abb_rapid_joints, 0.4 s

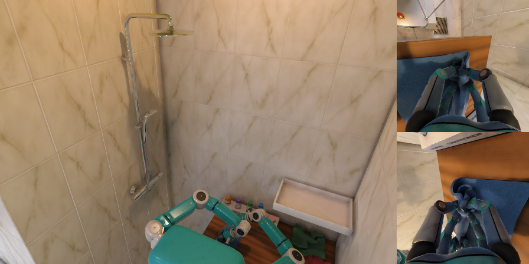R joints 64 39 -49 96 -86 64 12, 486 -19 40, 0 72 -70, -71 -49 -50, 15, tips 0 -12 123, 14 0 123, 0 16 120, -12 0 123. L joints 108 4 -90 83 -74 109 -128, 340 5 34, 1 61 -80, -70 57 43, 18, tips 0 13 124, 13 0 123, 0 -18 121, -12 0 123. Torso joints 331. Base. Camera -615 -357 1357, 77 42 -49, 47 -88 0
T_ROB_R: MoveAbsJ [63.5,38.9,-48.7,95.6,-86.3,63.5,12.5], vmax, fine, tool0;
T_ROB_R: g_MoveTo 15.2;
T_ROB_R: Set_thumb [0.0,-12.3,123.3];
T_ROB_R: Set_index [13.6,0.0,122.6];
T_ROB_R: Set_middle [0.0,16.3,119.9];
T_ROB_R: Set_ring [-12.2,0.0,123.4];
T_ROB_L: MoveAbsJ [108.3,4.2,-89.8,82.6,-74.0,108.8,-128.1], vmax, fine, tool0;
T_ROB_L: g_MoveTo 17.8;
T_ROB_L: Set_thumb [0.0,12.9,123.8];
T_ROB_L: Set_index [13.2,0.0,123.1];
T_ROB_L: Set_middle [0.0,-18.2,121.0];
T_ROB_L: Set_ring [-11.9,0.0,123.5];
Set_torso [330.6];
Set_base [0.0,0.0,0.0];

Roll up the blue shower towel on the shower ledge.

T_ROB_R: MoveAbsJ [63.7,39.5,-48.9,96.3,-86.9,63.6,13.4], vmax, fine, tool0;
T_ROB_R: g_MoveTo 42.1;
T_ROB_R: Set_thumb [0.0,-27.1,122.6];
T_ROB_R: Set_index [27.6,0.0,122.7];
T_ROB_R: Set_middle [0.0,27.3,123.2];
T_ROB_R: Set_ring [-27.6,0.0,122.5];
T_ROB_L: MoveAbsJ [109.0,4.3,-89.9,83.1,-73.4,107.3,-128.0], vmax, fine, tool0;
T_ROB_L: g_MoveTo 42.8;
T_ROB_L: Set_thumb [0.0,27.6,123.1];
T_ROB_L: Set_index [28.4,0.0,123.0];
T_ROB_L: Set_middle [0.0,-27.8,123.6];
T_ROB_L: Set_ring [-28.4,0.0,122.5];
